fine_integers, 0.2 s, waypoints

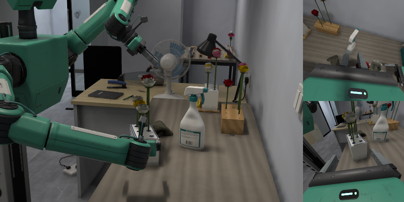R 602 -225 137, -24 94 -25, 97 25 2, 110. L 578 63 369, 72 14 -68, 19 -98 0, 26. Base. Camera 931 -1322 630, -24 93 -29, 97 26 1
60249,-22502,13693,-11691,-15326,-9262,11000,57822,6285,36856,-27901,-2684,-12267,2613,0,0,0

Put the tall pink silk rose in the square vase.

60229,-22525,13731,-11687,-15329,-9267,11000,60553,10721,36577,-28021,-2319,-12306,2613,-1,1,3
